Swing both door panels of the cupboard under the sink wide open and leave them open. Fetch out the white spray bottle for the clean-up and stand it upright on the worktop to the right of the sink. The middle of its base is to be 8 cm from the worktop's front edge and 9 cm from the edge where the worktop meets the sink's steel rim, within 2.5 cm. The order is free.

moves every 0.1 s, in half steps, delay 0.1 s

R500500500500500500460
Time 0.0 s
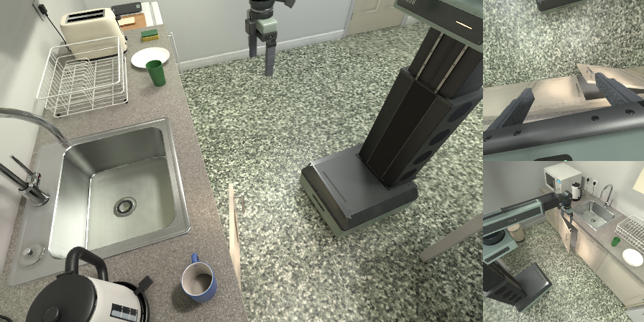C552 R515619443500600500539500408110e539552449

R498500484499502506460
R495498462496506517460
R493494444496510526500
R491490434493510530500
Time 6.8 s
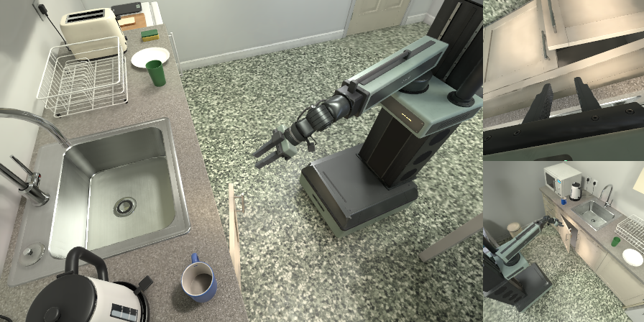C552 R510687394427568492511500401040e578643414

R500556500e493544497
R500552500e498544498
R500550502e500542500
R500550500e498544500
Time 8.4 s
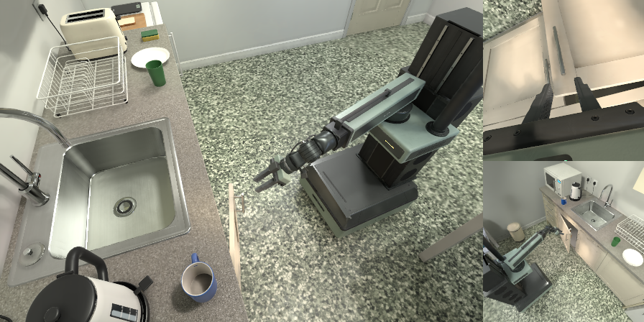C552 R510728394429570492511500401040e578683414

R500550500e498542498
R500548500e498542500
R500550500e498544500
R500550500e498542500
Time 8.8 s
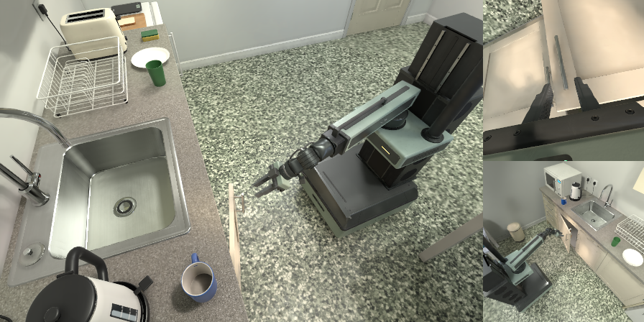C552 R510738394429570492511500401040e578693414

R500550500e498544498
R500550502e500544500
R500550500e500542500
R500548500e500542498
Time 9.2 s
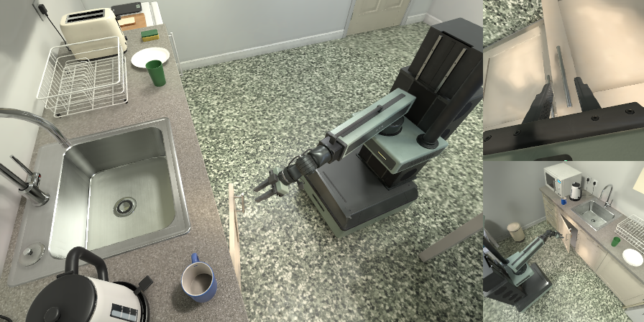C552 R510748395429570492511500401040e578703414

R500546500e502544500
R500540500e504544501
R500530500e506536501
R500520500e502524500
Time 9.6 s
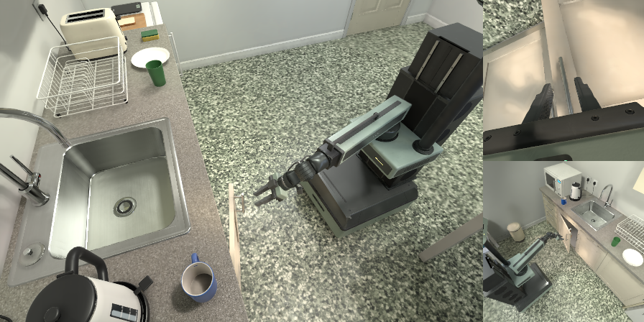C552 R510758394428569492511500401040e578712415

R500510500e500512500
R500504500
hold
hold
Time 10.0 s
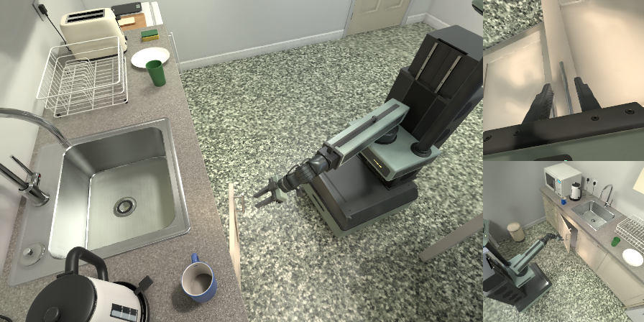C552 R510760394428568492511500401040e578714415

R496500499
R477500497
R456500496
R443502495
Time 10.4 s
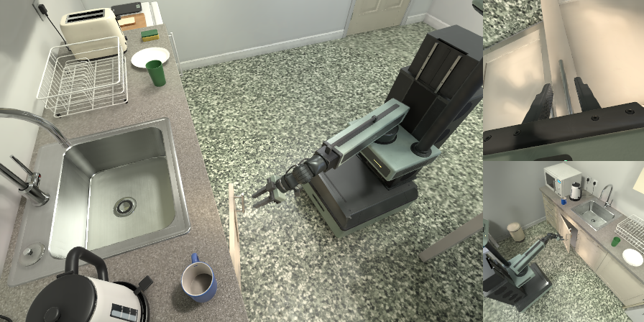C552 R505760394428568492511500401040e574714414

R443500493
R451500493
R462498496
R477498499
